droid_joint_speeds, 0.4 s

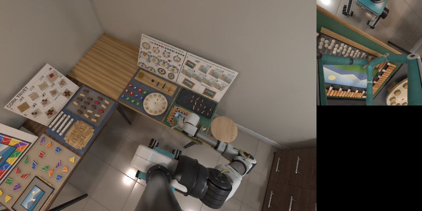R joints 36 39 -84 123 40 -73 -2, 352 -7 -5, 3 27 -96, 9 96 27, 3, tips 0 -11 166, 5 4 167, -5 4 168. Torso joints 485. Camera 27 15 1178, 33 15 -93, 39 -92 0

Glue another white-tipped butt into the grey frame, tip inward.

[0.00, 0.00, 0.00, -0.01, 0.00, 0.00, 0.00, 1.00, 0.000, 0.000, 0.000, 0.000, 0.000, 0.000, 0.000, 0.000, 0.000, 0.000]
